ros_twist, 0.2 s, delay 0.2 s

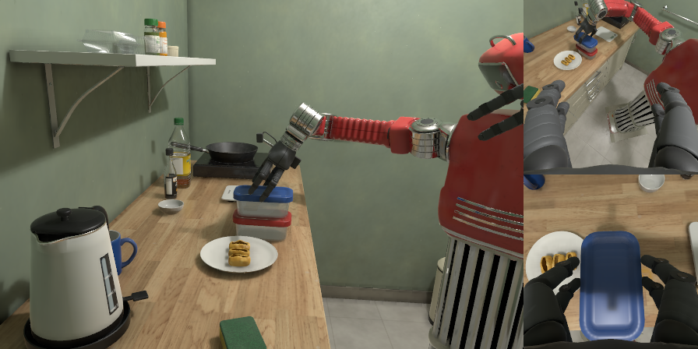R 463 -511 149, 36 -38 -86, -72 -69 0, 88, tips 18 -52 146, 18 51 147, -18 54 146, -18 -54 146. L 431 71 420, -25 -76 -60, -97 22 12, 126, tips 18 74 147, 18 -74 147, -18 -74 147, -18 74 147. Camera 1187 282 494, -65 -71 -27, -74 67 4

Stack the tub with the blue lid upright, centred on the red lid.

right_twist: {linear: {x: 0.001, y: 0.003, z: -0.006}, angular: {x: 0.00, y: 0.00, z: 0.00}}
right_gripper: {position: 0.088}
right_thumb: {thumb_x: 0.000, thumb_y: 0.000, thumb_z: 0.000}
right_index: {index_x: 0.000, index_y: 0.000, index_z: 0.000}
right_middle: {middle_x: 0.000, middle_y: -0.005, middle_z: 0.000}
right_ring: {ring_x: 0.000, ring_y: 0.000, ring_z: 0.000}
left_twist: {linear: {x: 0.000, y: 0.000, z: 0.000}, angular: {x: 0.00, y: 0.00, z: 0.00}}
left_gripper: {position: 0.126}
left_thumb: {thumb_x: 0.000, thumb_y: 0.000, thumb_z: 0.000}
left_index: {index_x: 0.000, index_y: 0.000, index_z: 0.000}
left_middle: {middle_x: 0.000, middle_y: 0.000, middle_z: 0.000}
left_ring: {ring_x: 0.000, ring_y: 0.000, ring_z: 0.000}
